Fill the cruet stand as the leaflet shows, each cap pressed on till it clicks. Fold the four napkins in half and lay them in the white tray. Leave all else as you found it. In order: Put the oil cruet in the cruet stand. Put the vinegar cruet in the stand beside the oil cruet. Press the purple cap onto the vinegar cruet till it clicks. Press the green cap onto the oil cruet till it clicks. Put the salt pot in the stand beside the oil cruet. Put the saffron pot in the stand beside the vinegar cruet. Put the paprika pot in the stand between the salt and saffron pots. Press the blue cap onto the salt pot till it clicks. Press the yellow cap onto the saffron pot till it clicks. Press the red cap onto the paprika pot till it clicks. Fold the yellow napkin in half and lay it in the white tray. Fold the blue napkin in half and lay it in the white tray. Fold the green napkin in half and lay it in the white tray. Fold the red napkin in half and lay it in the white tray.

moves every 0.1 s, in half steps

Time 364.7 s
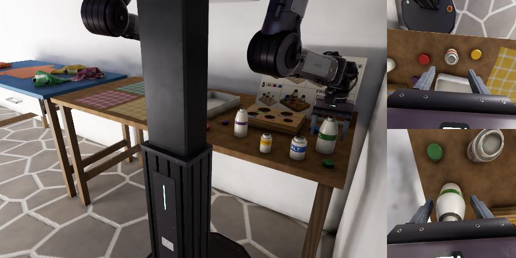C524 R612593443500600500416500554080e543517389 L485572497500600500416500555070e445498421

R498500499500500500460
R500498500500500500460
R500498500500500500460
R498498499500500500490
R498498499500500500490
R498498499500500500490
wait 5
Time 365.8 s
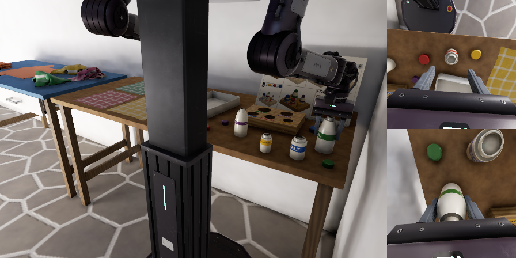C524 R612593444500600500416500554054e543517389 L485572497500600500416500555070e445498421

R500498500e508500491
Re515500486
Re514500487
Re514502490
Re517502490
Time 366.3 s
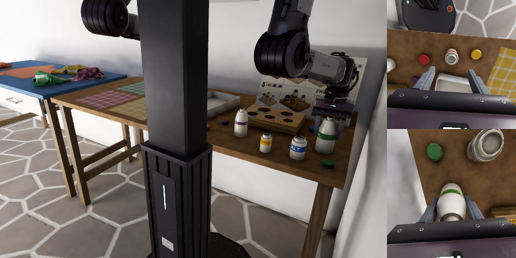C524 R612593444500600500416500554054e547517386 L485572497500600500416500555070e445498421

Re520500489
Re521500490
R497486501
R496468502
R493448510
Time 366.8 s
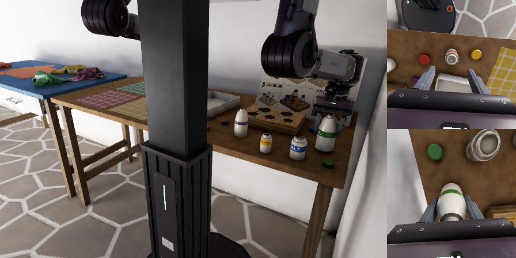C524 R612590444500600500416500554054e549517385 L485572497500600500416500555070e445498421

R489432516
R482440536
R473464557
R469484569
R469494573
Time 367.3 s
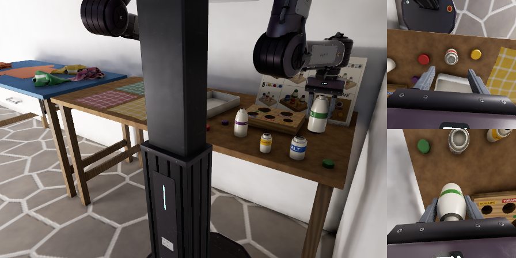C524 R606578456500600500416500554054e548518391 L485572497500600500416500555070e445498421

R468498575
R466498574
R466498574
R466496574
R466496574
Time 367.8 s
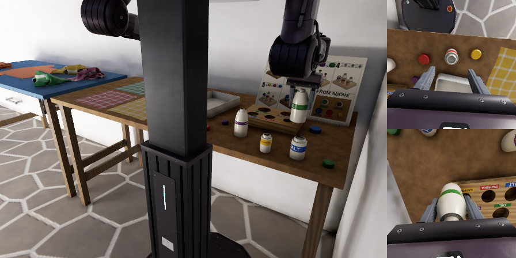C524 R597578478500600499416500554054e558520398 L485572497500600500416500555070e445498421

R466496574
R466496574
R466496574
R466496574
R467496572
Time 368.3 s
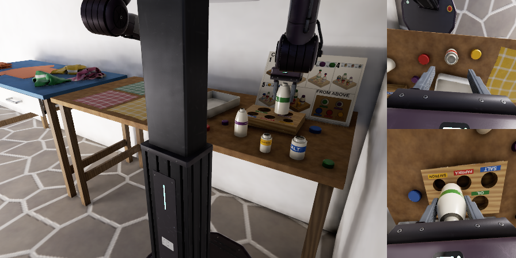C524 R588578499500600499416500554054e564519413 L485572497500600500416500555070e444498421

R467496572
R467496572
R469500569
R474506559
R482508541
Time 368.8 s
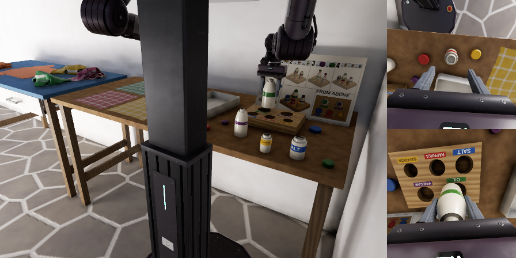C524 R580579518500600499416500554054e567514430 L485572497500600500416500555070e444497421

R490510522
R495506507
R498500499
hold
hold
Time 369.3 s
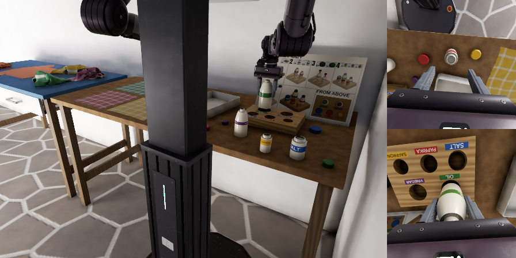C524 R578580522500600500416500554054e568513433 L485572497500600500416500555070e444497421

hold
hold
R502498497
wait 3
R501502496
R499506494
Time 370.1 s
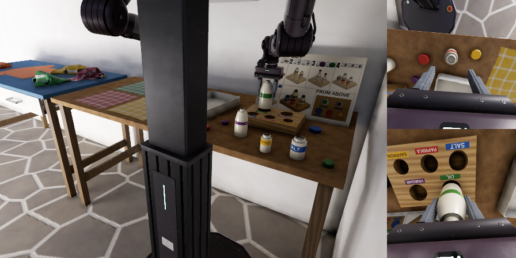C524 R579581521500600500416500554054e568513433 L485572497500600500416500555070e444497421

R497508493501500498500
R497508493
hold
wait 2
R497498498
R495498497
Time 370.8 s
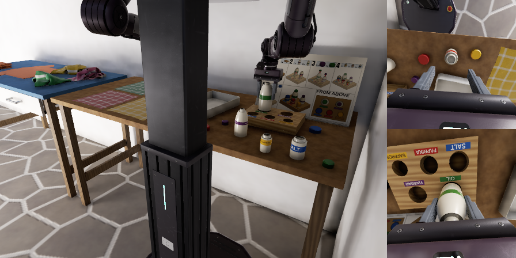C524 R578583521501600500416500554054e568513432 L485572497500600500416500555070e444497421

hold
R499502497
R499506497
R499506497
R501506498
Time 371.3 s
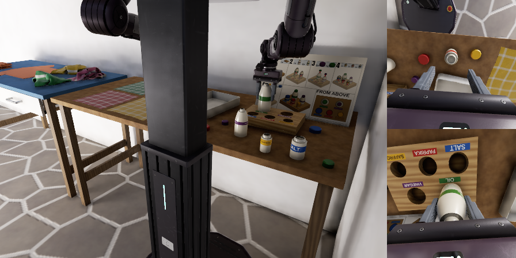C524 R578584520501600500416500554054e568513432 L485572497500600500416500555070e444497421

R501504498
R499502497
hold
hold
hold
R501502498
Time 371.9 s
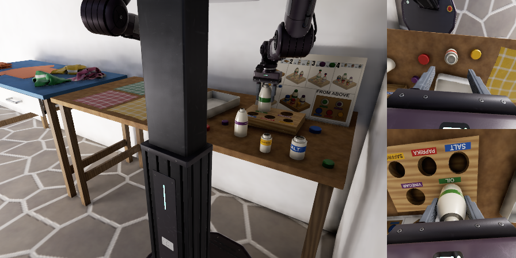C524 R578585520501600500416500554054e568513432 L485572497500600500416500555070e444497421

R501508498
R501512498
R501512498
R499510497
R498508499
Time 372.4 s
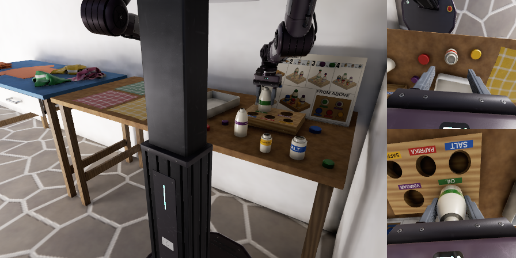C524 R578589520501600500416500554054e568513433 L485572497500600500416500555070e444497421

R498506499
R499506497
hold
hold
hold
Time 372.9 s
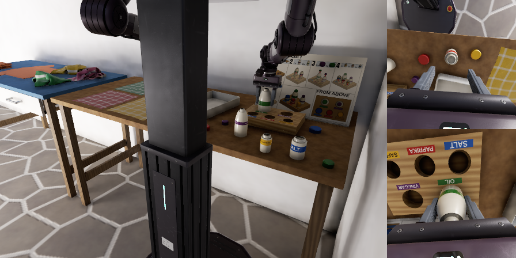C524 R578590521500600500416500554054e569513434 L485572497500600500416500555070e444498421

R499504497500500500522
R499500497
hold
hold
hold
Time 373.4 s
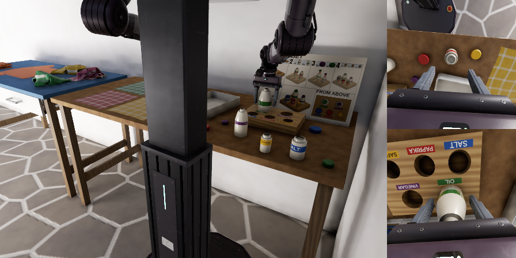C524 R578590521500600500416500554076e569513433 L485572497500600500416500555070e444498421

hold
hold
hold
R498480492
R493462485
R483448471
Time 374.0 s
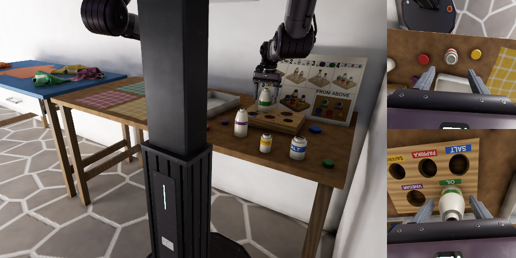C524 R577584519500600500416500554076e568514431 L485572497500600500416500555070e444497421

R473444455
R463454441
R456470433
R451484430
R450494429
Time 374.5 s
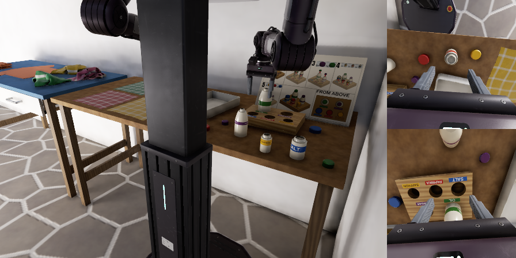C524 R565575502501600501416500554076e562519413 L485572497500600500416500555070e445498421

R448500430
R448504430
R448504430
R446502431
R446504431
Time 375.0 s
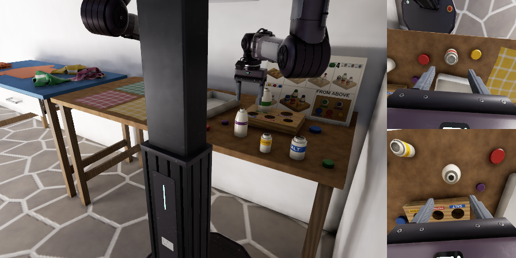C524 R550576483501600501416500554076e561519395 L485572497500600500416500555070e445498421

R451506437
R470512460
R490516483
R498512496
hold
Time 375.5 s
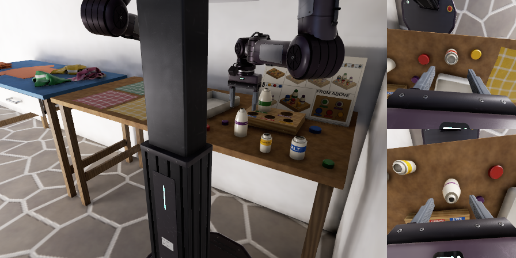C524 R545579476500600500416500554076e564518388 L485572497500600500416500555070e445498421

hold
R499498497
R499500497
R499510497
R499522497
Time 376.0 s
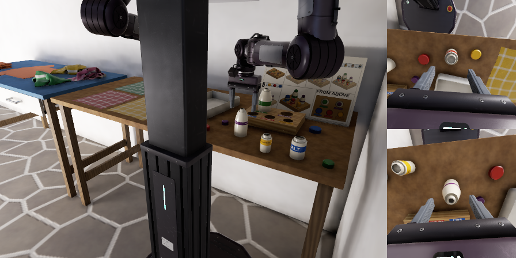C524 R545580475500600500416500554076e564518388 L485572497500600500416500555070e445498421

R499536497
R499548497
R499552497e509502511
R499550497e510502514
R499540497e508502510
